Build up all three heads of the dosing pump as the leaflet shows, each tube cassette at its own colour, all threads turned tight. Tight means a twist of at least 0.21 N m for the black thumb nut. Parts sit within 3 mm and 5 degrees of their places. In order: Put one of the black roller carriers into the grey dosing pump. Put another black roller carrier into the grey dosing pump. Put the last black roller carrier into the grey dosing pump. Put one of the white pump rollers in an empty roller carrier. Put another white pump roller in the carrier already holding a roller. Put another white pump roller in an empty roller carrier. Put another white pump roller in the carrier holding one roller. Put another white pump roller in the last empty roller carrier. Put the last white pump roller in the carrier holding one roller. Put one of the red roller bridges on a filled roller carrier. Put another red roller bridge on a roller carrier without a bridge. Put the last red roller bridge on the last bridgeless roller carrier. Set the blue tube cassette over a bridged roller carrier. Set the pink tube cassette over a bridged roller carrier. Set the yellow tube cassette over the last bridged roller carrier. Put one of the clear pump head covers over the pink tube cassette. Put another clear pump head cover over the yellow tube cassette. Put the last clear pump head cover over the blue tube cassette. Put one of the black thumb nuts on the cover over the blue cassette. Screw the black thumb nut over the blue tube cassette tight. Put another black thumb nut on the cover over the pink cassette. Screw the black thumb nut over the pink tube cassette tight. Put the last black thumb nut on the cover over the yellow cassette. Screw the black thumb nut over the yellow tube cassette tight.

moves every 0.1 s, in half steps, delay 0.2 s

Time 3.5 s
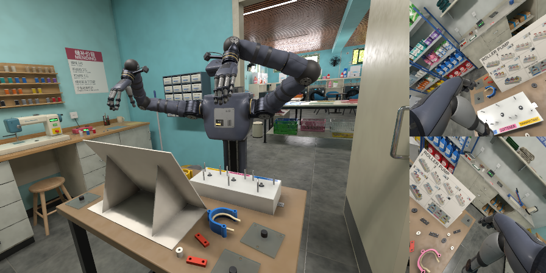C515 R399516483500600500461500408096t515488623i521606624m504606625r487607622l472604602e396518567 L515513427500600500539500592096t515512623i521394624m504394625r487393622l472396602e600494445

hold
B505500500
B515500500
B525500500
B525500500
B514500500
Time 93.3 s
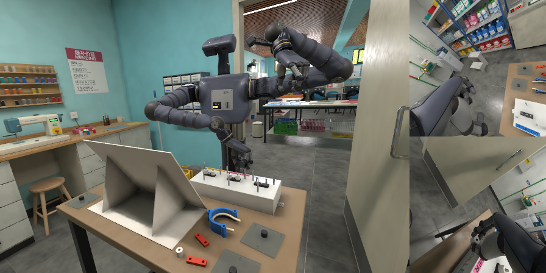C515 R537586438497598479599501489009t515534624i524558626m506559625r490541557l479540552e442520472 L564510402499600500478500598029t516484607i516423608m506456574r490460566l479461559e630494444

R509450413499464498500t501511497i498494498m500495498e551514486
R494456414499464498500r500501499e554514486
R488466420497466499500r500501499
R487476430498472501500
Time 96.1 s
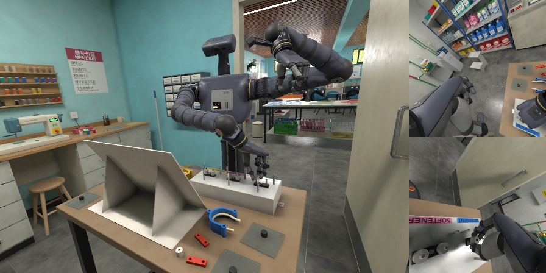C515 R540583406506598480595500533009t515534624i524558626m506559625r490543556l478542551e469528468 L564510402499600500478500598029t516484607i516423608m506456574r490460566l479461559e630494444

R500508500t500506498i499497499m500497499
Rt500502500i500499500m500499500
Rt500499500i500501500m500501500
Rt500498500i500502500m500502500
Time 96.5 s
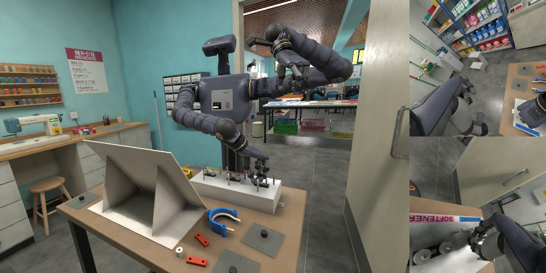C515 R540585406506598480595500533010t515533624i524558626m506559625r490543556l478542551e470529468 L564510402499600500478500598029t516484607i516423608m506456574r490460566l479461559e630494444

Rt500497500i500504500m500504500
Rt500496500i500505500m500505500
Rt500495500i500507500m500506500r500500503l500499504
Rt500497500m500504500r500499504l500499503
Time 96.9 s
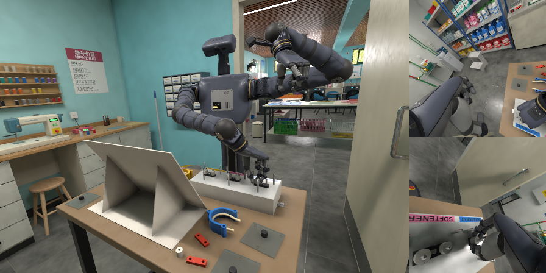C515 R540585406506598480595500533017t515530625i524562626m506563625r490543556l478542551e470529468 L564510402499600500478500598029t516484607i516423608m506456574r490460566l479461559e630494444

Ri500503500m500502500r500498507l501498506
Rr500499504l500500503
Rr499501504l500500503
R499496503r500500502l500500502
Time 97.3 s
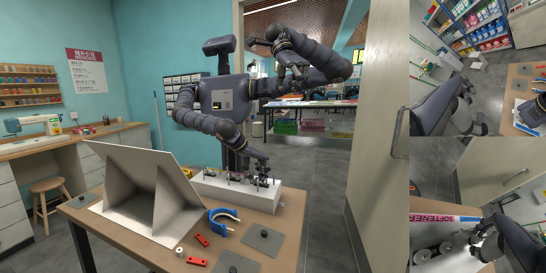C515 R540585406506598480595500533024t515527625i524567626m506567625r490541561l478540556e470529468 L564510402499600500478500598029t516484607i516423608m506456574r490460566l479461559e630494444

R499492503t500497500i500503500m500503500r500500502
R498482501t500495500i500505500m500505500
R500468504503500501500r500499501l501500501e494478497
R500452516508500502500r500499501e490468494
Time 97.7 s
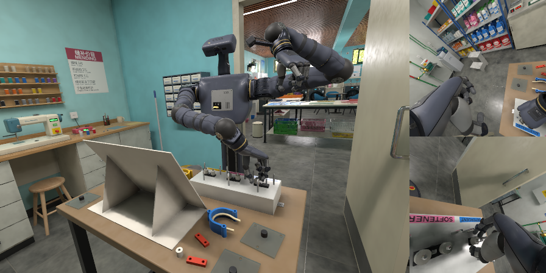C515 R540584407506598480595500533027t515526625i524568626m506568625r490541564l478540558e469528468 L564510402499600500478500598029t516484607i516423608m506456574r490460566l479461559e630494444

R498440530514500504500e483462493
R496430543515500506500r500500501l500499501
R496426552517500507500r500500501
R498432551516500505500
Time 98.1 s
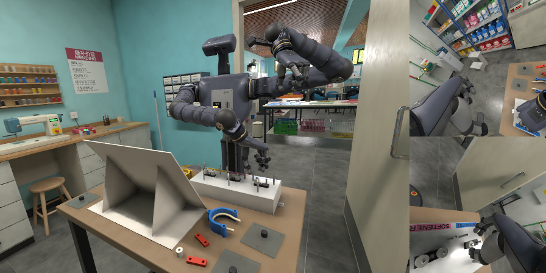C515 R540571413504599488595501533034t515522625i524571626m506571625r490540565l479539559e465520467 L564510402499600500478500598029t516484607i516423608m506456574r490460566l479461559e631494444

R499444544514500504500
R498458530511500503500
R498470522508500502500e493476499
R500486512e496480500
